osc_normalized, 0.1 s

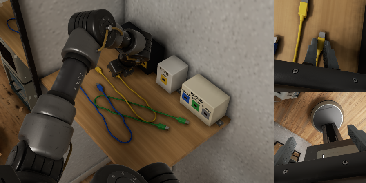R 313 51 364, 0 0 -100, 0 -100 0, 110. L 231 856 18, -28 42 -86, 83 56 0, 14. Camera 275 -159 1002, 2 68 -73, 100 -2 2

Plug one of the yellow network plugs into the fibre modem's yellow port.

[0.000, 0.000, 0.000, 0.000, 0.000, 0.000, -1.00, 0.004, -0.001, 0.090, 0.000, 0.000, -0.049, 0.99]
